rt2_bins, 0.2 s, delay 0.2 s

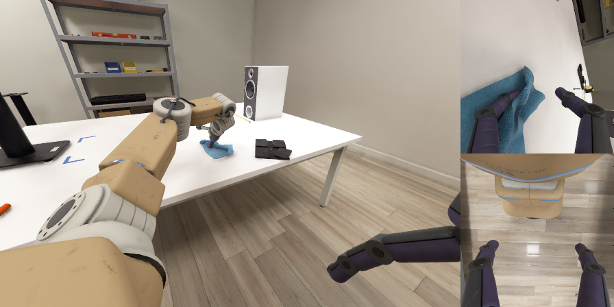R 316 44 186, -17 0 -99, 0 100 0, 126, tips 0 -74 146, 0 74 147. L 451 835 40, 4 82 -57, 35 53 78, 57, tips 0 39 146, 0 -35 146. Camera 178 84 362, 41 79 -46, 89 -46 0

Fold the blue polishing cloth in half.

0 128 128 128 128 128 128 0 128 128 128 128 128 128 125 122 134 129 148 107 124 128 128 128 128 129 128
